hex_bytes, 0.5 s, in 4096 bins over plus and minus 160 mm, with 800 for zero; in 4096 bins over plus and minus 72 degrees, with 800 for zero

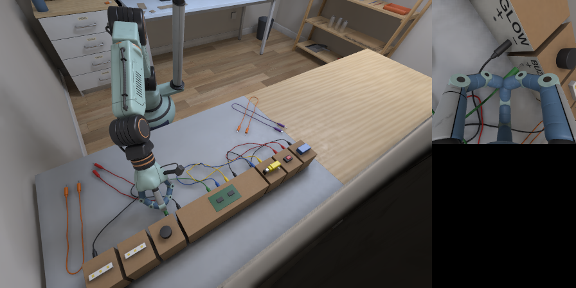R -127 592 227, 27 85 -45, -55 -25 -80, 1, tips 0 -9 133, 7 4 129, -7 6 133. Base. Camera 636, 5 78 63, 100 -6 0

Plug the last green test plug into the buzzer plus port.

7ED83D86D800800800FFF800800800800800800800800800800800800
